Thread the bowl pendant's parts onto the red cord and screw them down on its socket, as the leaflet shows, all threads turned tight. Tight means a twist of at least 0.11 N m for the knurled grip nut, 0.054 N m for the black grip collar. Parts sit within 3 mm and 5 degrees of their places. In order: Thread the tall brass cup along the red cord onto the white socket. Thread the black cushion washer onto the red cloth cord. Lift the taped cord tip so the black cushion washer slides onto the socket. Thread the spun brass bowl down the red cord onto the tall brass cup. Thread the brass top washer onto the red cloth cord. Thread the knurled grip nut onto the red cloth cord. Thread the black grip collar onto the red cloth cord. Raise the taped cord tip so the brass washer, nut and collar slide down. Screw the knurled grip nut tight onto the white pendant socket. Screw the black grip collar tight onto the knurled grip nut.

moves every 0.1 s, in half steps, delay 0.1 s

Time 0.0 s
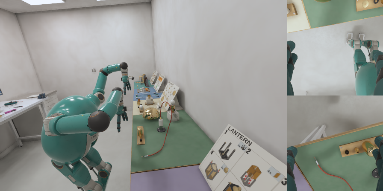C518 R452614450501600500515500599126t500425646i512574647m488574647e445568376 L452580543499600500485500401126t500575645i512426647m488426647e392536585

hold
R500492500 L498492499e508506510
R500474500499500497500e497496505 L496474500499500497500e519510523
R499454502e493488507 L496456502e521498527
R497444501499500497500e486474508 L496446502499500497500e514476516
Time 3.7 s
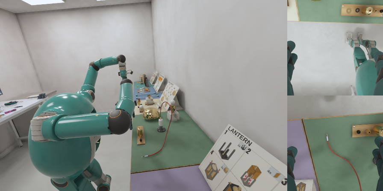C518 R472599430500600500494500600126t500425646i512574647m488574647e472560357 L453565521499600500505500400126t500575645i512426647m488426647e385517548

hold
E497499
E479492
E449480
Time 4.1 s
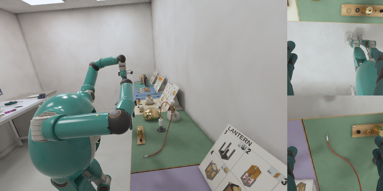C518 R472598430500600500494500600126t500425646i512574647m488574647e472560357 L453565521499600500505500400126t500575645i512426647m488426647e385517548

E416466
E392456
E384453
E395458
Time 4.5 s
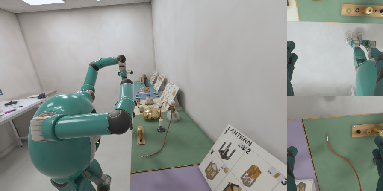C518 R472598430500600500494500600126t500425646i512574647m488574647e472560357 L453565521499600500505500400126t500575645i512426647m488426647e385517548

E423469
hold
hold
hold
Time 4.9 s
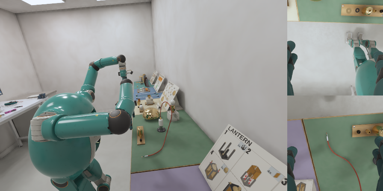C518 R472598430500600500494500600126t500425646i512574647m488574647e472560357 L453564521499600500505500400126t500575645i512426647m488426647e385517548

hold
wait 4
R502502502502500500500
R508504506504500498500
R513508513508500494500
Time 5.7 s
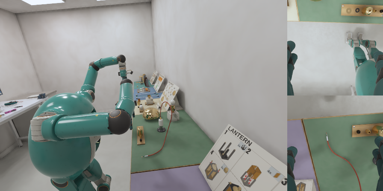C518 R472599430500600501494499600126t500425646i512574647m488574647e472560357 L453564521499600500505500400126t500575645i512426647m488426647e385517548

R519510517510500493500
R525512522515498491500
R531512526519498487500e499510490
R538514530521498485500e499510488
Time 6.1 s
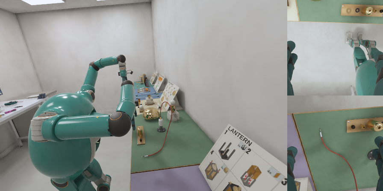C518 R477601434505599509493492599126t500425646i512574647m488574647e472563356 L453564521499600500505500400126t500575645i512426647m488426647e385517548

R544512533523496481500e499514488
R550512535525494477500e497520486
R554508537527494476500e497522484
R558504539530492472500e497524482
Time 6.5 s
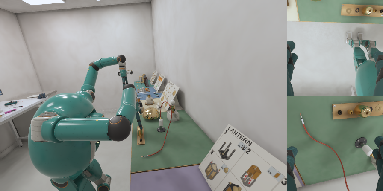C518 R486603441518595526488476596126t500425646i512574647m488574647e472566354 L453565521499600500505500400126t500575645i512426647m488426647e385517548

R560500540530488466500e495528480
R562492538528486462500e493528480
R560486536529484458500e491528477
R556482531529482454500e491532475
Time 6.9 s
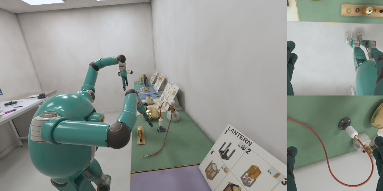C518 R500602450536580547473461588126t500425646i512574647m488574647e471571350 L453564521500600500505500400126t500575645i512426647m488426647e385517548

R550474529527478450500e490534473
R541470526525474447500e490534473
R529466524523472443500e488534473
R513468519520470437500e486538473
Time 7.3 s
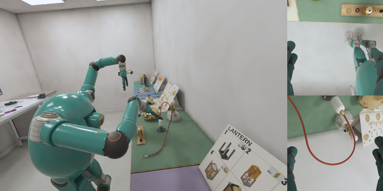C518 R512596457551553568445460573126t500425646i512574647m488574647e469578345 L453564521500600500505500400126t500575645i512426647m488426647e385517548

R497464516516468435500e484536473
R479462515514464431500e481536475
R459456514512462427500e481532477
R441450511511462422500e483528479
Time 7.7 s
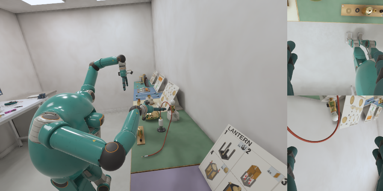C518 R511588462550518585415488552126t500425646i512574647m488574647e465585339 L453564521500600500505500400126t500575645i512426647m488426647e385517548

R427442508509462420500
R416438505507462416500
R410442501505464416500
R406456494501464416500
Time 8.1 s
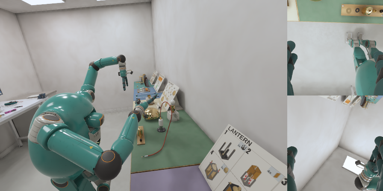C518 R495575464524489596413541527126t500425646i512574647m488574647e462589335 L453564521499600500505500400126t500575645i512426647m488426647e385517548

R404472490497466414500e495504490
R409494487495468416500e492512492
R417516483491470415500e494510492
R429532478487472417500e494506492
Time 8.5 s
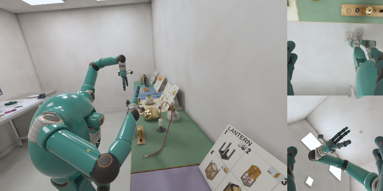C518 R474569462491487599451587507126t500425646i512574647m488574647e461590333 L453565521499600500505500400126t500575645i512426647m488426647e385517548

R447548475483476421500e494506492
R464558472479480421500e494504492
R480566471476482424500e494502492
R498568468474486428500e494502492
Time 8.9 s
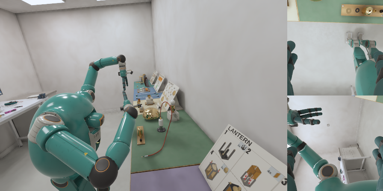C518 R461579456472513595512599490126t500425646i512574647m488574647e460591330 L453564521500600500505500400126t500575645i512426647m488426647e385517548

R514566463472488432500e494500492
R528564460470492436500e494500492
R539556458470496440500e496500494
R547550457469500444500e496500494
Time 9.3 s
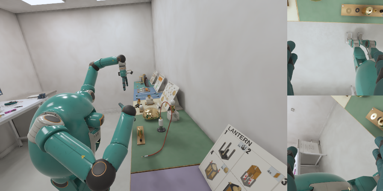C518 R463595448479545587560576475126t500425646i512574647m488574647e458592329 L453564521499600500505500400126t500575645i512426647m488426647e385517548

R553540455469502448500e496500494
R557530453469504452500e496498496
R555524453472504458500e496500496
R553518453474506462500e498500494
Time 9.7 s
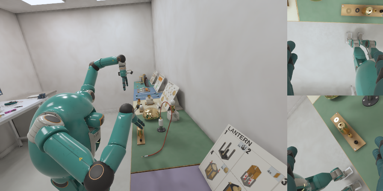C518 R475605438503568573583539460126t500425646i512574647m488574647e457592327 L453564521500600500505500400126t500575645i512426647m488426647e385517548

R551512453474508466500e498500494
R549504457478510471500e498500496
R542500460480508473500e496500496
R536502462481508479500e498502498
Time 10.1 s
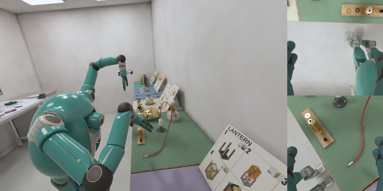C518 R487607427526577559587509451126t500425646i512574647m488574647e456592326 L453564521500600500505500400126t500575645i512426647m488426647e385517548

R530498468485508483500e498500498
R524498475489506485500e500500498
R517496481491506487500e500500498
R511498487494504494500
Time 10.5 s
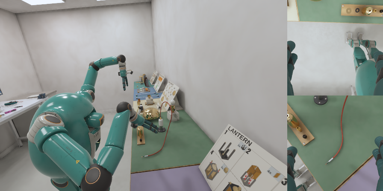C518 R494607420540578548584491446126t500425646i512574647m488574647e456592325 L453564521500600500505500400126t500575645i512426647m488426647e385517548

R506496492
R502500498498500498500
R500500500
R500500502500500500500
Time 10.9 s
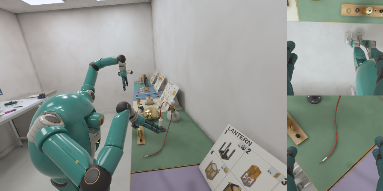C518 R496607417543578545583486445126t500425646i512574647m488574647e456592325 L453564521500600500505500400126t500575645i512426647m488426647e385517548

hold
R502502502t500505500i500495500m500495500 L500500500500490500500t500495500i500505500m500505500
R506508506t500512500i500488500m500488500 L500500500500450500500t500488500i500512500m500512500
R509514511 L500500500500410500500t500488500i500512500m500512500
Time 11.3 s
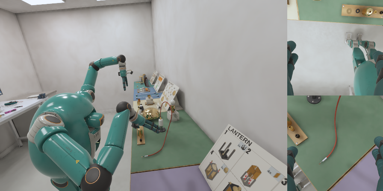C518 R497607418543578545582486445126t500428646i512571647m488571647e456592325 L453565521499600500513500401126t500572646i512429647m488429647e385517548

R511516513t500510499i500489499m500489499 L500500500500394500500t500490500i500511500m500511500e491478481
R511518513t500507500i500489500m500489500 L500500500500392500500t500493500i500511500m500511500e495488490
R511518515t500506500i500489500m500489500 L500500500500390500500t500494500i500511500m500511500e496494494
R511520515t500506500i500488500m500488500 L502500498498398498500t500495500i500511500m500511500e500504502
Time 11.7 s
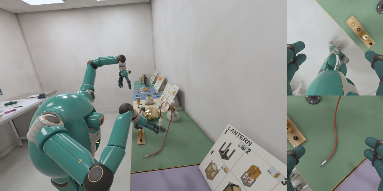C518 R499611421543578545583486445099t500440646i512556647m488556647e456593327 L453565521499600500579500439099t500560646i512444647m488444647e383513545

R513516513t500506500i500489500m500489500 L505494486492428494500t500494500i500511500m500511500
R513516513t500507500i500488500m500488500 L509494477487458487500t500493500i500511500m500511500e491512512
R511518515t500508500i500488500m500488500 L512498473485470485500t500492500i500511500m500511500e489516515
R511518515t500509500i500488500m500488500 L514506473485474487500t500491500i500510500m500510500
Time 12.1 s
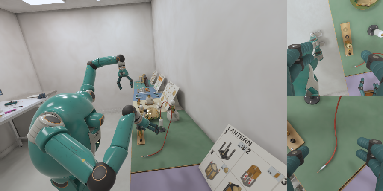C518 R502614424543578545583486445078t500448646i512543647m488543647e457596330 L455564517506600494598493484079t500552646i512456647m488456647e382514546

R511518513t500509500i500488500m500488500 L512512473483474487500t500491500i500505500m500505500
R511520513t500509500i500488500m500488500 L512520471481474487500t500491500i500504500m500504500
R511522515t500509500i500488500m500488500 L512528473481474487500t500492500
R511520515t500511500i500495500m500495500 L514534475481474489500t500501500i500503500m500503500
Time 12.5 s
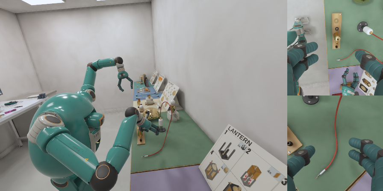C518 R504619427543578545583486445054t500458646i512529647m488529647e458598333 L458567510518597483598483506062t500542646i512464647m488464647e380518549

R511520513t500512500i500494500m500495500 L514542471479474489500t500496499i500506499m500506499
R511522513t500512500m500496500 L512548471479476491500t500496500i500501500m500501500
R513522513t500509500i500499500m500499500 L512554473479476491500t500494499i500503499m500503499
R511522515t500506498i500494498m500493498 L514564473479476491500t500497500i500498500m500498500
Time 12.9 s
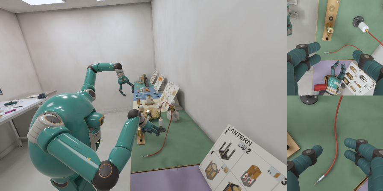C518 R507623430543578545583486445034t500471646i512522647m488523647e459600336 L461577504529592473594478528054t500538646i512467647m488467647e377523553

R511522513t500504500i500499500m500499500 L514572473476476493500i500498500m500498500
R513522513t500505499i500496499m500496499 L512578473476476493500
R513522515t500509498i500494499m500494499 L512586473476478493500
R511522515t500501500i500499500m500499500 L512590475476480493500
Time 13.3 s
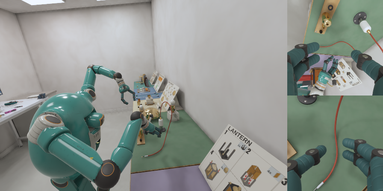C518 R510628433543578545583486445025t500477645i512520646m488520646e459602339 L464593498540584464585480548053t500536646i512466646m488466646e377523553

R511524513i500502501m500502501 L509578479480484495500
R511524513i500504501 L507560482484488497500
R511524513 L507554486488490497500
R511524513 L505552486488490497500
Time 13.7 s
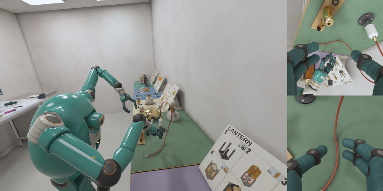C518 R512633436543578545583486445024t500478645i512520646m488520647e459604342 L466608493547578458578485560053t500536646i512465646m488465646e384526555

R509518511m500501500 L503542488490492499500
R506512506 L501532490492496500500
R504510506 L502526496494496498500
R504512506 L504524502494494498500e477628549
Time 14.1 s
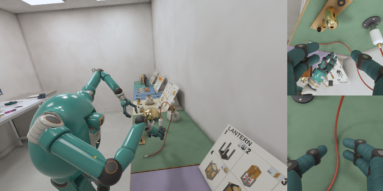C518 R514637438543578545583486445026t500478645i512521647m488521647e459606344 L467617490550574455575489565053t500536646i512465646m488465646e389534559

R508516508e495512512 L506534496492492500500
R509520513 L505550488490492499500
R511528513 L507564482488492499500
R513522513 L507566484486490497500
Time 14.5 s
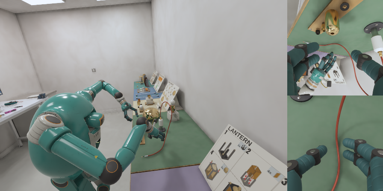C518 R516641440543578545583486445026t500478645i512521647m488521647e459608347 L468626489553570453572493570053t500536646i512465646m488465646e386564568

R509520511500502500500 L505570484486490499500
L503570486486490499500
L503552488488494499500
L502526494
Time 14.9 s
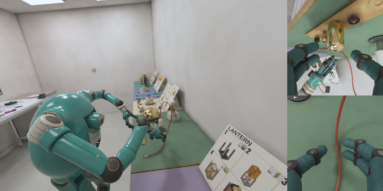C518 R517644442543578545582486445026t500478645i512521647m488521647e459609349 L469640485557564449566500575053t500536646i512465646m488465646e383588566

hold
hold
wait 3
L500498502
hold
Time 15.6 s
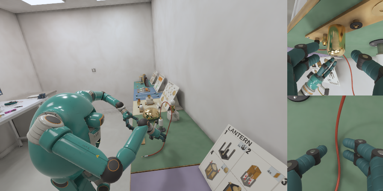C518 R517644442543578545582486445026t500478645i512521647m488521647e459609349 L470642485557564449566501575053t500536646i512465646m488465646e382592565

hold
hold
R512524507498498502500
R521546513496498502500
